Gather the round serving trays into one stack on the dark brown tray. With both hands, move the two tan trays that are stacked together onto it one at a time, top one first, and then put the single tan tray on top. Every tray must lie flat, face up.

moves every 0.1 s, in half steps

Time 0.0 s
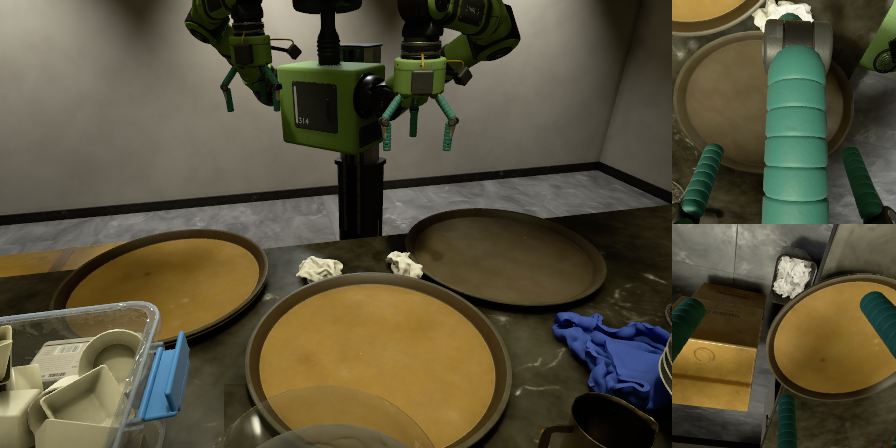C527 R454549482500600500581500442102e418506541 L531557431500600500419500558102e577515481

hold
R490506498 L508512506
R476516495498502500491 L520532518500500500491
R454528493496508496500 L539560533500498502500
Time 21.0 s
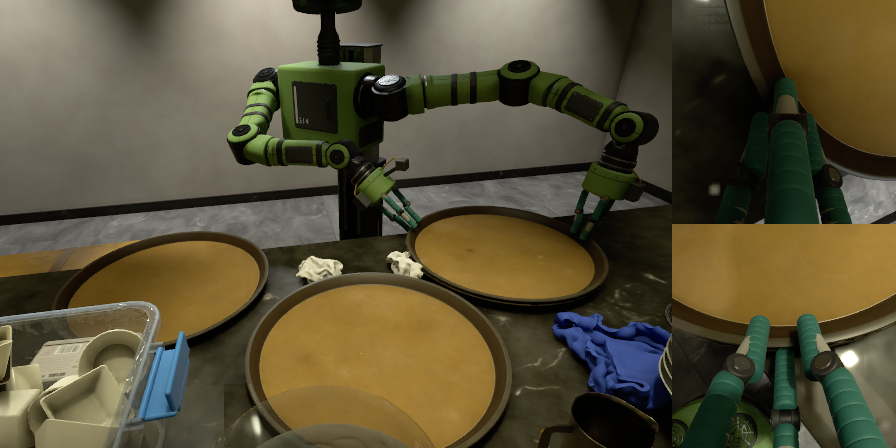C527 R539614468569563464488461409026e438579521 L630614452479598497403479486026e606544511

R490484504 L504480498
R484470508500500500504 L504466500500500500504
R478460509 L504454500
R470450507 L494442498498502500500
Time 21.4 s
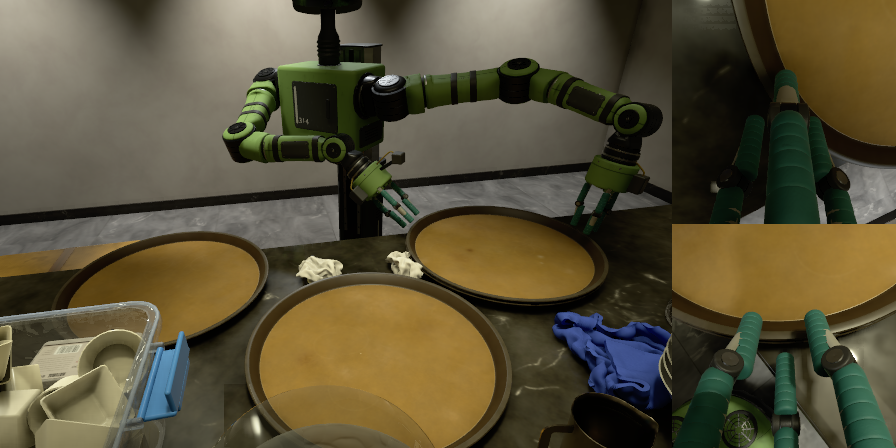C527 R536610469569563464488461409034e435578521 L631609452479598497403479486034e606543512

R462434505500502500500 L478428491
R442430501500504500500 L446426485500504500500
R408440502500506500500 L405440476500508500500
R376460501500510500500 L369460467500510500500
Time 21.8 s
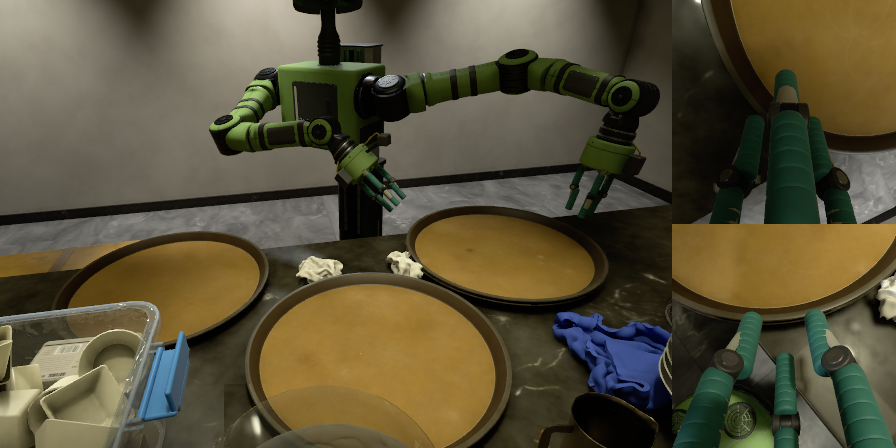C527 R526600469568563462485461409034e427573521 L622598449479598497403479488034e606538514

R356480501500512500500 L345480462500512500500
R348492500500512500500 L335490460500512500500
R346498498500512500500e384496565 L335498460500512502500
R348502498500512500500e390494571 L335500458500512502500
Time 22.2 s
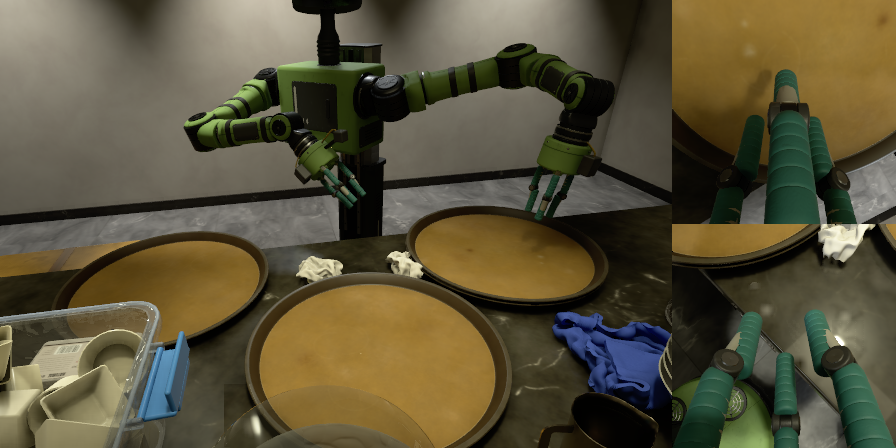C527 R502598469565563457479461410034e408572529 L596596443480598499402480495034e605535514

R348502498500512500500 L333502458500514502500
R348502500500512500500 L333502460500514502500
R348500498500512500500 L333500460500514502500
R350502498500512500500 L333500460500512502500
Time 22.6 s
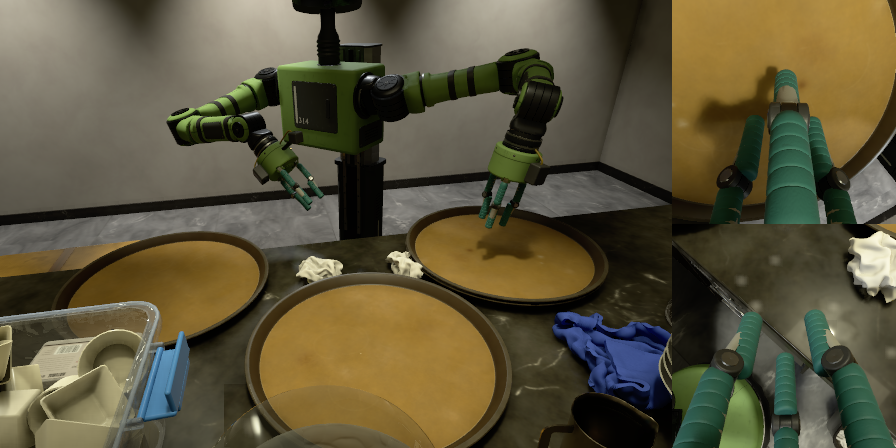C527 R478598469562563453473461412034e393572541 L569597436480598501402480502034e602537504

R350502498502512500500 L335500460500512502500
R350502498502512500500 L335502460500512502500
R350500498502512500500 L335502460500512500500
R352500499500512500500 L333502460500512500500
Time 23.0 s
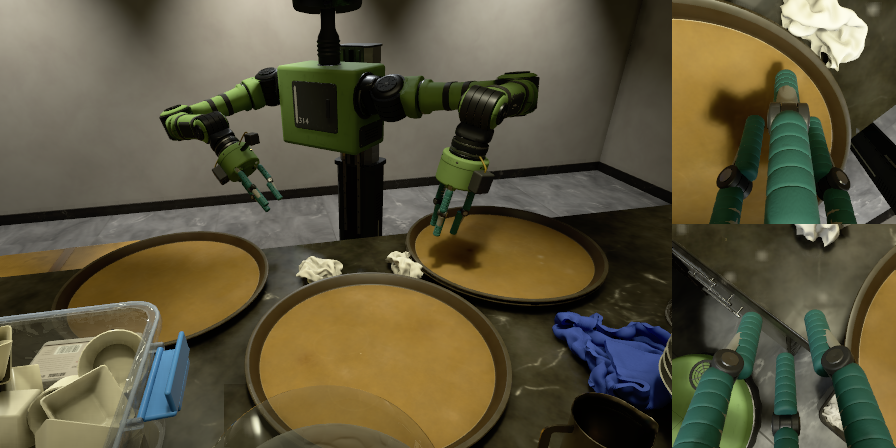C527 R454598469559563449467461414034e383571554 L543597429480598503403480509034e596546488

R354500499500512500500 L333500460500512500500
R354502497500512500500 L333500460498512502500
R354500497500512500500 L333500460498512502500e368572399
R354502497500514500500 L333500460498512502500e358554411
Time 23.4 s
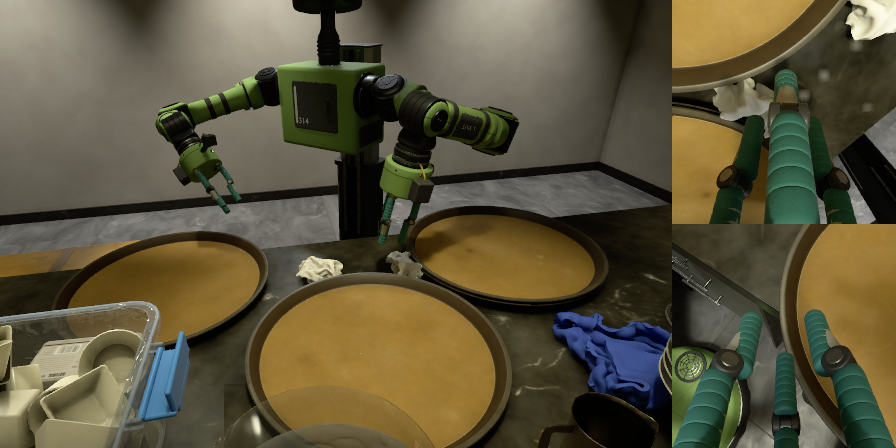C527 R433598468556563446462461416034e378572565 L520597424479598504403479514034e579562469

R354500497500514500500 L331500462500512500500e350534422
R354502497500512500500 L331500462498512500500
R356500495500512500500 L331500462498512500500
R356500495500512500500 L333502462498512500500
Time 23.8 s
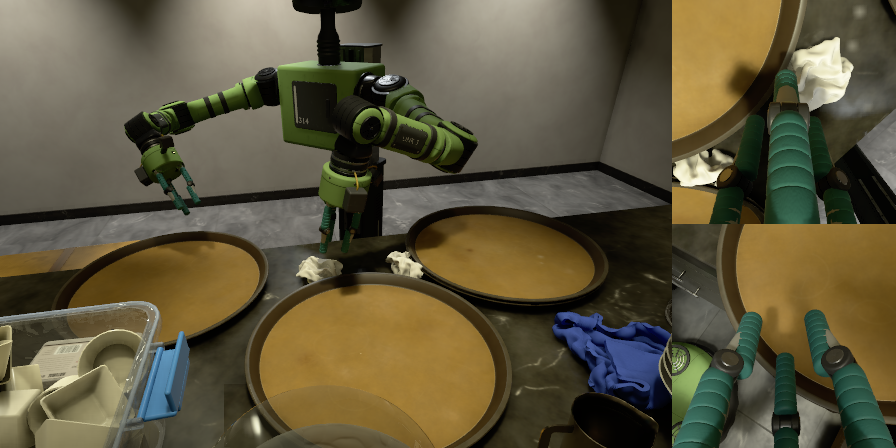C527 R410598468552563442456461419034e376571570 L493597417480598505404479521034e554566457

R358502495500512500500 L333502462498512500500
R362510497500512502500 L341512464498512500500
R374526497500512502500 L353526467498512500500
R398544498500510502500 L381544473
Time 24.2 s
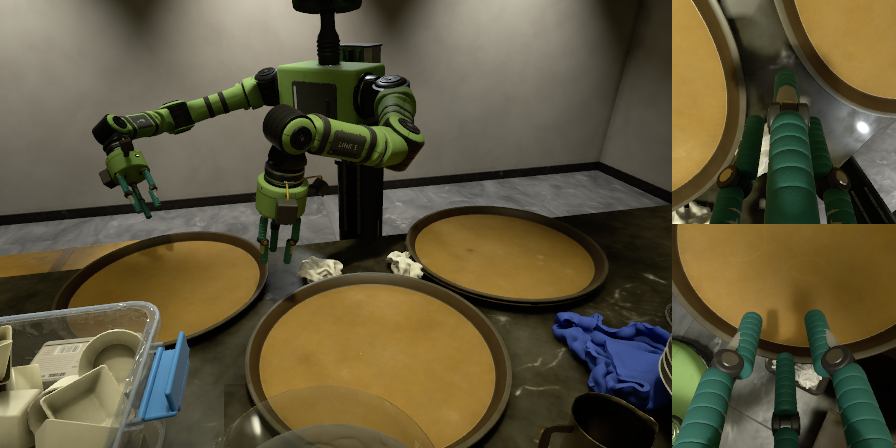C527 R385600467548563438451461422034e376571570 L465599411481598507406479528034e527563454

R432560496 L420560480498506500500
R462556497 L456558487
R486540498 L484542492
R496518500 L496522494498500502500
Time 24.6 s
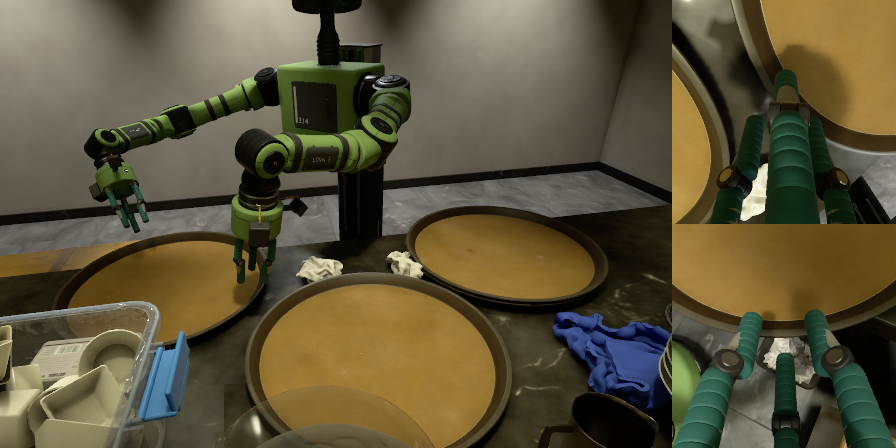C527 R379608466546563438449461423034e378574568 L457606409481598507407480530034e514563457

L500508498
hold
hold
hold
hold
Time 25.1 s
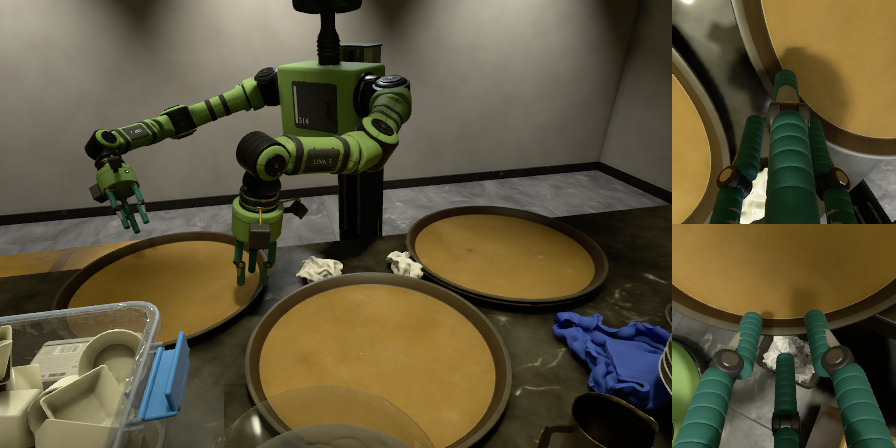C527 R379609467546563437449461423034e378574568 L457607409480598506407479530034e514563457

hold
L500500498
hold
hold
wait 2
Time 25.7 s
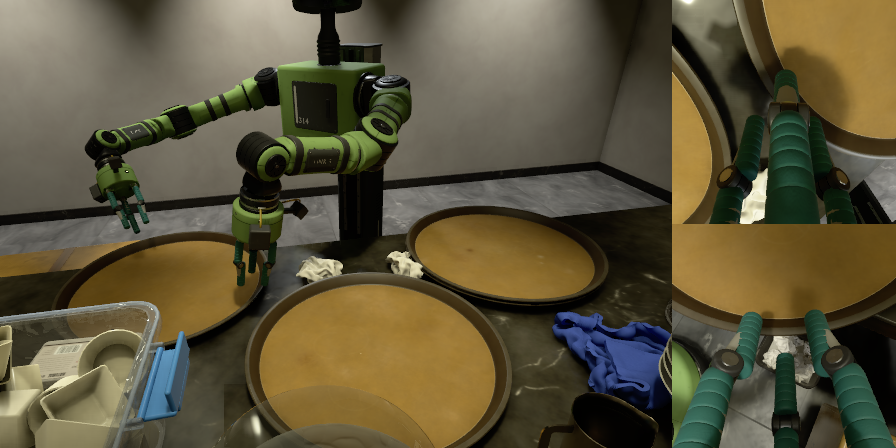C527 R379608467546563437449461423034e378574568 L457607408480598506407479530034e514563457

R502522496500500500490 L500520500500500500494
R506540492 L500540500
R510548488 L500550502
R512538484 L496542500
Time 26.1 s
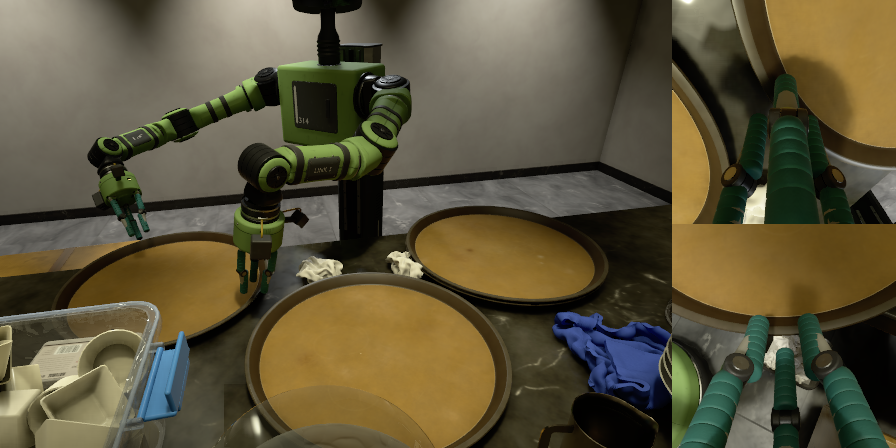C527 R380614465546563437449461423024e379576567 L457613409480598506407479530028e514565457

R510524484 L496530502
R510514488 L496520502
R506508492 L498514502
R504504494
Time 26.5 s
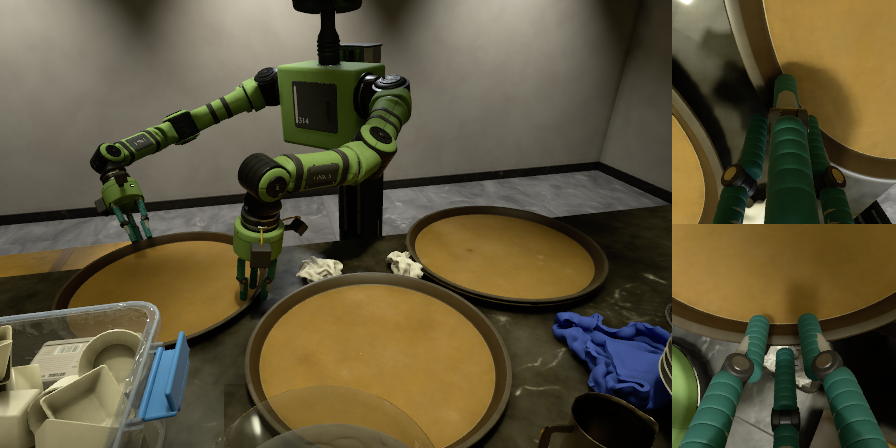C527 R381616464546563437449461423024e380578565 L456616409480598506407479530028e514567457

hold
hold
R500500500 L500500500
R500500500500500498476 L500500500500500500472
hold
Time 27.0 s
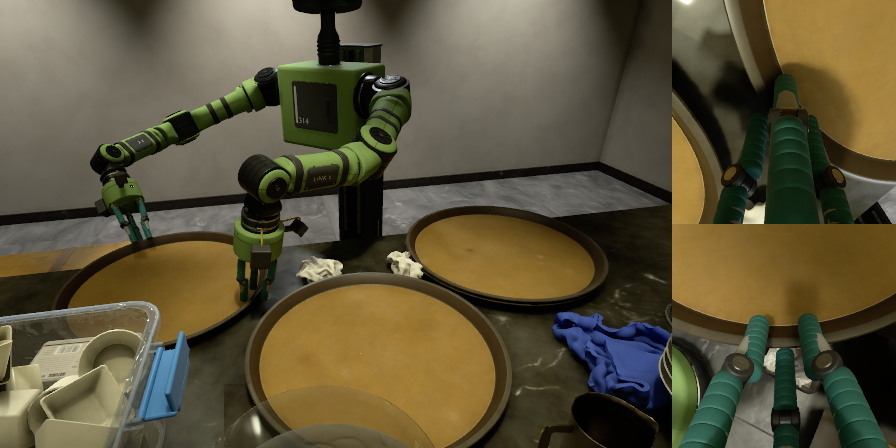C527 R381616463546563437449461423024e380578564 L456617409480598506407479530027e514568457

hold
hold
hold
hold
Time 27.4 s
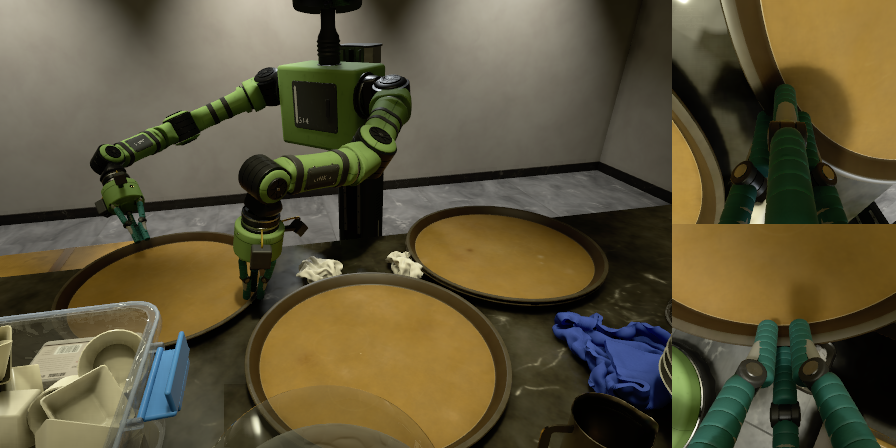C527 R381616463547563438448462423010e380578564 L456616409479598507407478529014e513568457

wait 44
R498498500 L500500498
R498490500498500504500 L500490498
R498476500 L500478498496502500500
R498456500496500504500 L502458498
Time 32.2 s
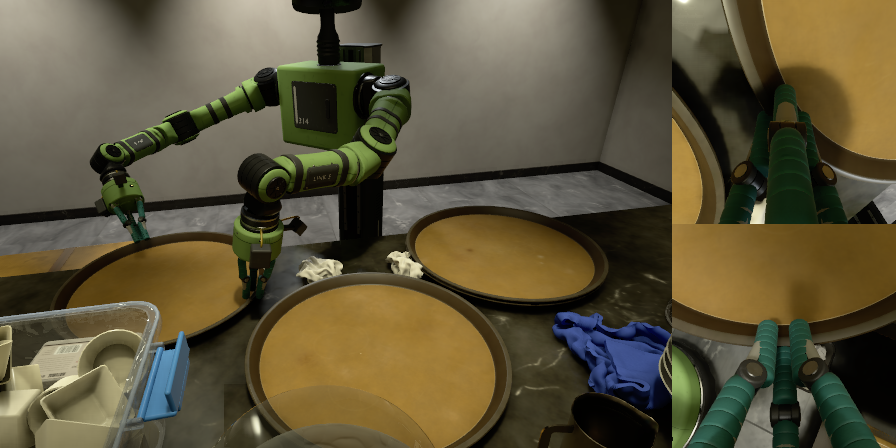C527 R381616463546563438448462423010e380577564 L456615409479598507407478528014e514567457

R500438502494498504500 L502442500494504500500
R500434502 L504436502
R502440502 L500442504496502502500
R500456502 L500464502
